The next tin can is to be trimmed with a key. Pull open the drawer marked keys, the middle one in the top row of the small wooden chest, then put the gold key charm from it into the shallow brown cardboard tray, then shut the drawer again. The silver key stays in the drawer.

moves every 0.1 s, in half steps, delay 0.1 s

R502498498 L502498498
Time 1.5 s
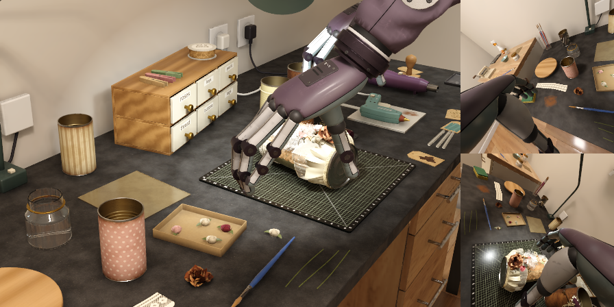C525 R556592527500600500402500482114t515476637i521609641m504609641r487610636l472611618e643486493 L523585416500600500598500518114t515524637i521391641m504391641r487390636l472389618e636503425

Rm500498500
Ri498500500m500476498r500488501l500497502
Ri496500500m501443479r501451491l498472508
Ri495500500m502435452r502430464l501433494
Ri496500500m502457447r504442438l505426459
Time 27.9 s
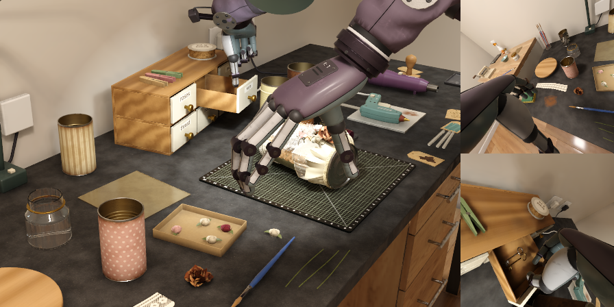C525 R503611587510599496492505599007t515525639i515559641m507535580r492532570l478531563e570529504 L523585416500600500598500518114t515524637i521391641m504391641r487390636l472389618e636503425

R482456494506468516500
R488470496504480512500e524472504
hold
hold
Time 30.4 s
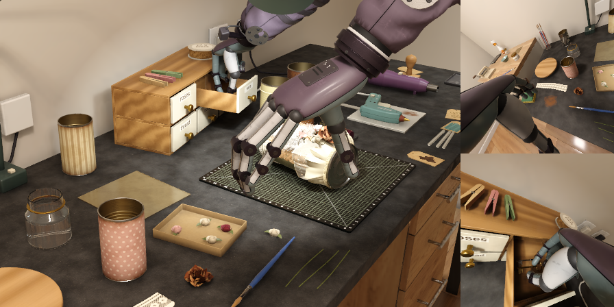C525 R498622589496600497443500582003t515527640i515555641m507535580r492532570l478532563e578526512 L523585416500600500598500518114t515524637i521391641m504391641r487390636l472389618e636503425

R506500496500522496500
R506498494502534494500i499501500
R508498494502542494500i499501500
R508498494502546492500t500500499
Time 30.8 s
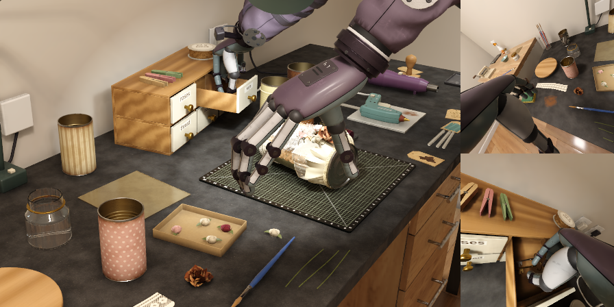C525 R499622589497600497454501589002t515528640i515556640m507535580r492532570l478532563e574528507 L523585416500600500598500518114t515524637i521391641m504391641r487390636l472389618e636503425

R508498494500550492500
R508498494500550492500
R508498494500550494500i500501500
R506498496500550494500t500500501
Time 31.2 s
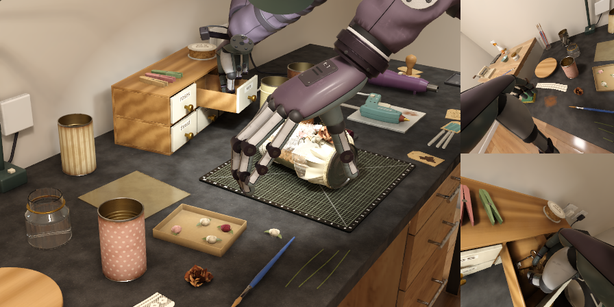C525 R499622588500600498477502597003t515528639i515556640m507535580r492532570l478532563e569531503 L523585416500600500598500518114t515524637i521391641m504391641r487390636l472389618e636503425

R506496496498550494500i500502501
R506496498498548492500
R506496496498544494500
R504490498498530496500
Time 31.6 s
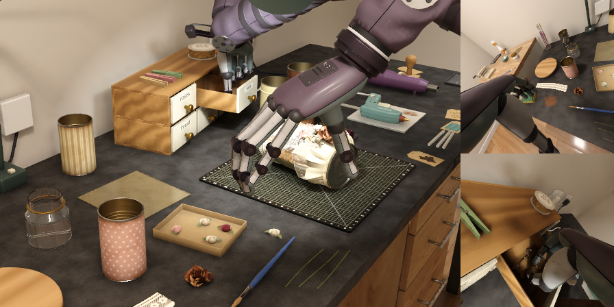C525 R500622588503600497505503600003t515528640i515557641m507535580r492532570l478532563e565538502 L523585416500600500598500518114t515524637i521391641m504391641r487390636l472389618e636503425

R504482496500514498500
R502468498500494500500i500499500
R500454498502480500500
R500444496504466502500
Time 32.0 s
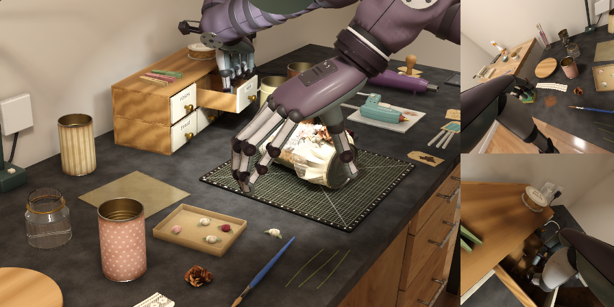C525 R501620587504600496517503598003t515528640i515557641m507535580r492532570l478532563e564542503 L523585416500600500598500518114t515524637i521391641m504391641r487390636l472389618e636503425

R498440494504458504500
R498440494504454506500
R498442494502452506500
R498450492502456506500e544438507
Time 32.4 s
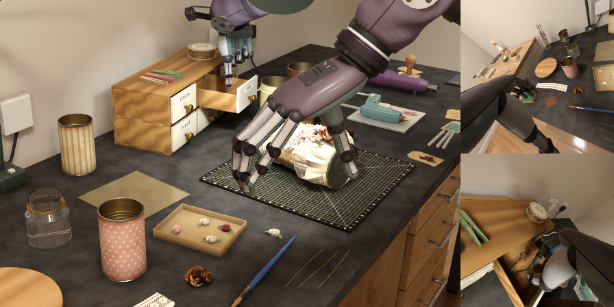C525 R500610587503600499492501600003t515528640i515557641m507535580r492532570l478532563e570528501 L523585416500600500598500518114t515524637i521391641m504391641r487390636l472389618e636503425

R498456492502462506500
R500470494502474504500
hold
hold
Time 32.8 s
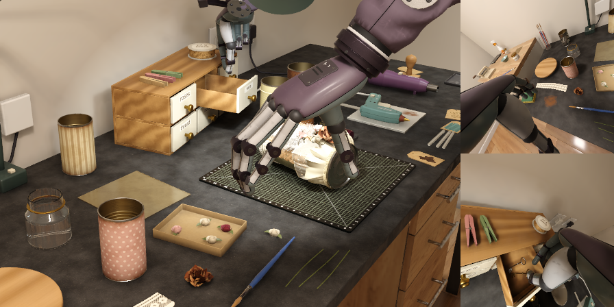C525 R499604586501600500473500596003t515528640i515557641m507535580r492532570l478532563e575521502 L523585416500600500598500518114t515524637i521391641m504391641r487390636l472389618e636503425

hold
hold
Rt500498500i500502500
Rt500488503i499515503
Rt500469503i499533503
